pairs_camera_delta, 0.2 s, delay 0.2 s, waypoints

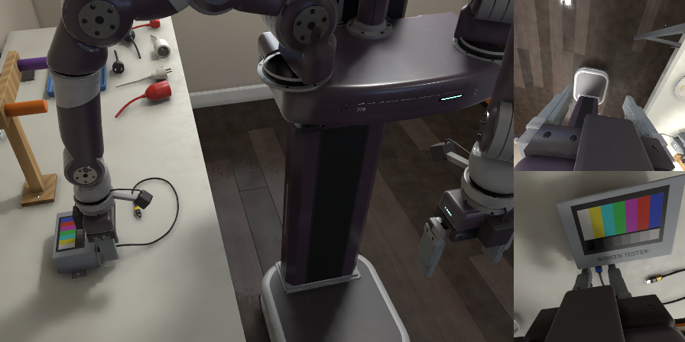R -295 152 957, 0 75 66, -23 -65 73, 32. L 289 124 680, 0 75 67, -97 15 -17, 94. Camera 776, 0 -75 -66

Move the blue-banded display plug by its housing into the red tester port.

R: position x=+0 y=+0 z=+0 rotation rx=+0.0 ry=+0.2 rz=-0.1 | L: position x=+0 y=+0 z=+0 rotation rx=+0.0 ry=+0.0 rz=+0.0
